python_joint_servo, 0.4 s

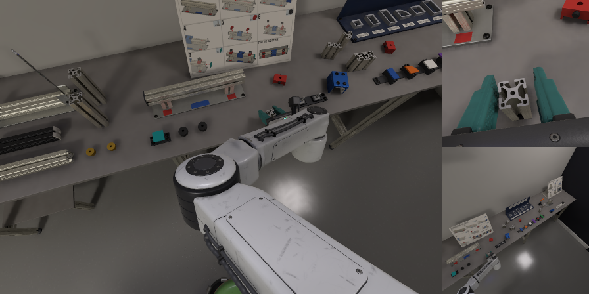R joints -50 57 117 97 8 -71 81, 861 10 38, 79 25 -56, 30 -95 0, 43. Torso joints 578. Base. Camera 498 193 653, 36 -1 -93, -4 -100 0
arm.servo_j([-0.872, 0.988, 2.040, 1.688, 0.139, -1.239, 1.408])
arm.gripper.move(0.043)
torso.move(0.578)
base.move(0.000, 0.000, 0.000)

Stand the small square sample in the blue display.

arm.servo_j([-0.873, 0.988, 2.041, 1.687, 0.139, -1.237, 1.407])
arm.gripper.move(0.013)
